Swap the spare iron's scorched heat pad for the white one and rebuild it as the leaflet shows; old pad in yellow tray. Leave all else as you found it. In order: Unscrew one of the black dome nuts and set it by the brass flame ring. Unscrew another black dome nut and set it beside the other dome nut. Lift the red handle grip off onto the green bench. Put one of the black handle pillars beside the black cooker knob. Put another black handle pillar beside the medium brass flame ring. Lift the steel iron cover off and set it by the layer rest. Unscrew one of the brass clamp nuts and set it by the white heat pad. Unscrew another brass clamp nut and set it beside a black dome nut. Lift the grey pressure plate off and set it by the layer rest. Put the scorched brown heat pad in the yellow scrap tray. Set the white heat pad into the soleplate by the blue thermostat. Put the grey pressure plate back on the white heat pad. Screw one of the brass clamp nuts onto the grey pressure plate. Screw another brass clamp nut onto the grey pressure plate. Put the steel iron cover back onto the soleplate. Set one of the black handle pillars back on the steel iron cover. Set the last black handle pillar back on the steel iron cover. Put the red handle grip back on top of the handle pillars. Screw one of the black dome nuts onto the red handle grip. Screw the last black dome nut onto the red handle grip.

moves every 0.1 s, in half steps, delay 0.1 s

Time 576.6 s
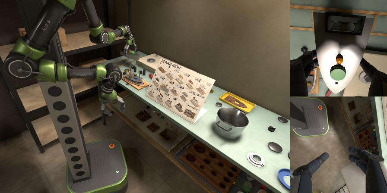C536 R470656426529595511589469534050t500466646i512532647m488532647e392577396 L474660641500600500570500572092t500556645i512445646m488448647e427597549

B514435500
B513438500
B513443500
B511450500
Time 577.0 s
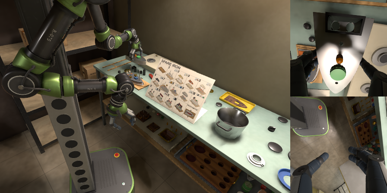C536 R487656399529595511589469534050t500466646i512532647m488532647e410577365 L490660614500600500570500572092t500556645i512445646m488448647e445597520

B509459500
B507469500
B505480500
B502490500
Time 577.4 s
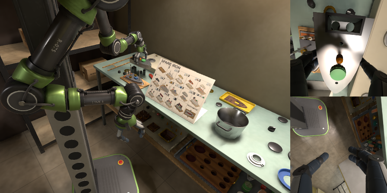C536 R496657384529595511589469534050t500466646i512532647m488532647e418577353 L499660599500600501570500572092t500556645i512445646m488448647e453597508

hold
hold
hold
hold
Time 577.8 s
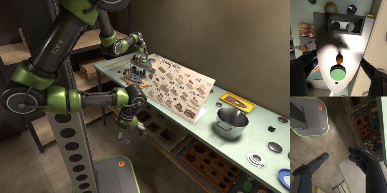C536 R496656384529595511589469534050t500466646i512532647m488532647e418577352 L499660599500600500570500572092t500556645i512445646m488448647e453597507

hold
hold
hold
hold
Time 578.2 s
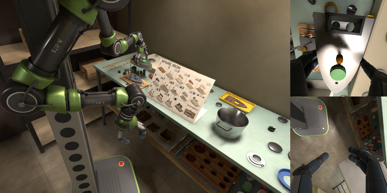C536 R496656383529595511589469534050t500466646i512532647m488532647e418577352 L499660599500600500570500572092t500556645i512445646m488448647e453597507

hold
L496480496
L493460488
L484434469500502500500
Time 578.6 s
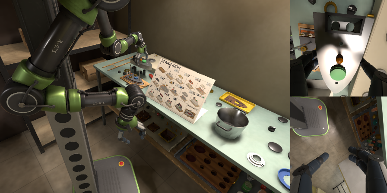C536 R496656384529595511589469534050t500466646i512532647m488532647e418577352 L499659599500600500570500572092t500556645i512445646m488448647e453597506

L473418451
L458412428498504500500
L448418415498504500500
L445438407498504500500
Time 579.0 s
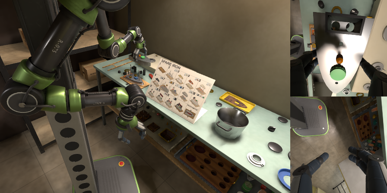C536 R496656384529595511589469534050t500466646i512532647m488532647e418577352 L494646590500600500571500571092t500556645i512445646m488448647e448600496

L447464409498504500500
L456502424498504500500
L467536444498504500500
L482570467
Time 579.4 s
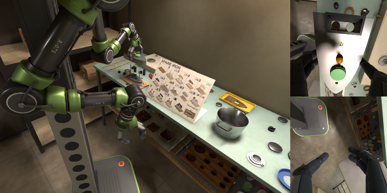C536 R496656383529595511589469534050t500466646i512532647m488532647e418577352 L485641576501600499572500569092t500556645i512445646m488448647e442601483

L491588486
L496582494498500500500
L498560498
L500530500
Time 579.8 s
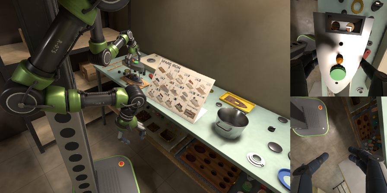C536 R496656383529595511589469534050t500466646i512532647m488532647e418577352 L484655573500600498573501568092t500556645i512445646m488448647e441601480

hold
L500500498
hold
L500498498
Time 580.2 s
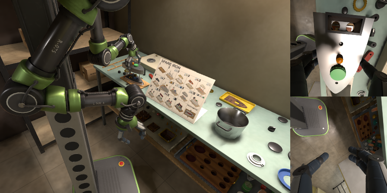C536 R496656384529595511589469534050t500466646i512532647m488532647e418577352 L484658573501600498573501568092t500556645i512445646m488448647e442601480

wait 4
L500498500
hold
hold
L502504498
L502510498502500498500
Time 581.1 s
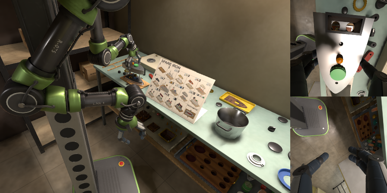C536 R496656383529595511589469534050t500466646i512532647m488532647e418577352 L484658573501600498573501569092t500556645i512445646m488448647e442601481

L500512498
L500510498
L500508498
L500508498
